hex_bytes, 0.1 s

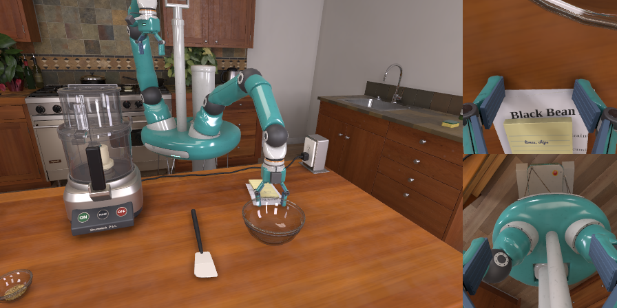R -322 41 1153, 0 100 0, -90 0 44, 96. L 146 484 774, 0 100 -7, -100 0 -7, 74. Camera 493, 1 37 93, 100 -3 0

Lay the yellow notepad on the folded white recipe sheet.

8008008008008008000007FD81280480A8047F739C
